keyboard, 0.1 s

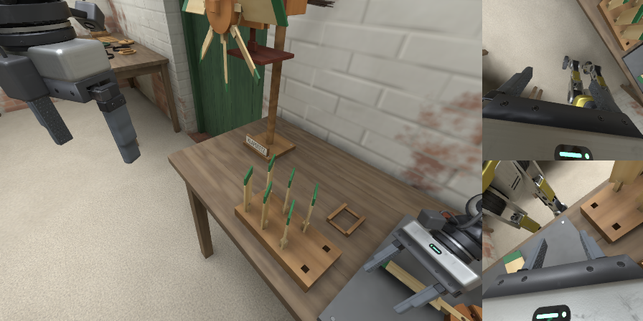R 267 432 162, -68 69 -23, -24 9 97, 64. L -196 163 237, 0 100 0, 94 0 -34, 110. Base. Camera 540, 0 63 77, 100 0 0

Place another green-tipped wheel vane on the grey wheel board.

R> a5 r6 w19 i1 e6 j5
